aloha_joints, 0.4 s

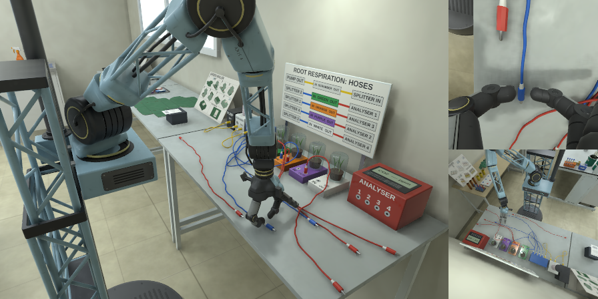R joints 64 50 40 130 91 -31 -140, 492 -248 24, 7 -7 -100, 98 18 5, 21, tips 0 -23 158, 30 125 157, 0 21 160, -30 124 158. Torso joints 607. Base. Camera -23 -839 659, 46 78 -43, 86 -51 0
[1.118, 0.873, 0.700, 2.277, 1.591, -0.535, -2.451, 0.14, 0.000, -0.023, 0.158, 0.030, 0.125, 0.157, 0.000, 0.021, 0.160, -0.030, 0.124, 0.158, 0.607, 0.000, 0.000, 0.000]

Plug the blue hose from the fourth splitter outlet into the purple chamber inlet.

[1.100, 0.890, 0.684, 2.274, 1.547, -0.538, -2.416, 0.14, 0.000, -0.023, 0.158, 0.030, 0.124, 0.157, 0.000, 0.021, 0.160, -0.030, 0.125, 0.157, 0.607, 0.000, 0.000, 0.000]
